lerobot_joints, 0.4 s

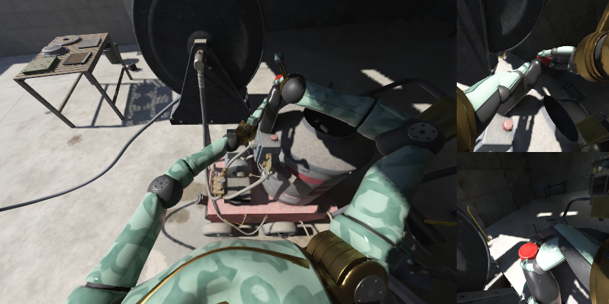R joints 132 48 51 92 50 65 -24, 571 -320 1056, 85 14 -50, 16 -99 0, 32, tips 11 18 104, 18 62 106, 3 63 106. L joints 83 -21 87 42 -2 3 -1, 470 -282 988, -13 -99 -7, -99 12 8, 27, tips 47 -87 62, 22 -121 81, 4 -133 81. Torso joints 610. Head -14 54. Camera 128 -21 1340, 56 -14 -82, -25 -97 0
{"right_j1.pos": 131.6, "right_j2.pos": 47.9, "right_j3.pos": 51.1, "right_j4.pos": 91.5, "right_j5.pos": 49.5, "right_j6.pos": 64.7, "right_j7.pos": -24.0, "right_grip.pos": 40, "right_thumb_x.pos": 11.2, "right_thumb_y.pos": 18.0, "right_thumb_z.pos": 104.1, "right_index_x.pos": 18.1, "right_index_y.pos": 61.9, "right_index_z.pos": 105.7, "right_middle_x.pos": 3.1, "right_middle_y.pos": 63.0, "right_middle_z.pos": 105.8, "left_j1.pos": 82.5, "left_j2.pos": -20.5, "left_j3.pos": 87.0, "left_j4.pos": 42.1, "left_j5.pos": -2.2, "left_j6.pos": 2.8, "left_j7.pos": -0.9, "left_grip.pos": 33, "left_thumb_x.pos": 46.9, "left_thumb_y.pos": -87.2, "left_thumb_z.pos": 62.4, "left_index_x.pos": 22.3, "left_index_y.pos": -121.1, "left_index_z.pos": 81.0, "left_middle_x.pos": 4.1, "left_middle_y.pos": -132.5, "left_middle_z.pos": 81.3, "t1.pos": 609.9, "pan.pos": -14.3, "tilt.pos": 54.4}

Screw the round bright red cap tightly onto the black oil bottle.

{"right_j1.pos": 129.9, "right_j2.pos": 41.7, "right_j3.pos": 51.1, "right_j4.pos": 88.4, "right_j5.pos": 51.3, "right_j6.pos": 73.4, "right_j7.pos": -17.5, "right_grip.pos": 21, "right_thumb_x.pos": 16.8, "right_thumb_y.pos": 52.8, "right_thumb_z.pos": 90.4, "right_index_x.pos": 17.1, "right_index_y.pos": 34.1, "right_index_z.pos": 95.7, "right_middle_x.pos": 4.1, "right_middle_y.pos": 47.3, "right_middle_z.pos": 99.9, "left_j1.pos": 82.5, "left_j2.pos": -21.6, "left_j3.pos": 86.9, "left_j4.pos": 40.9, "left_j5.pos": -2.1, "left_j6.pos": 2.3, "left_j7.pos": -0.9, "left_grip.pos": 14, "left_thumb_x.pos": 48.0, "left_thumb_y.pos": -87.1, "left_thumb_z.pos": 62.8, "left_index_x.pos": 22.4, "left_index_y.pos": -120.4, "left_index_z.pos": 80.7, "left_middle_x.pos": 3.3, "left_middle_y.pos": -125.7, "left_middle_z.pos": 88.9, "t1.pos": 609.7, "pan.pos": -14.3, "tilt.pos": 54.4}
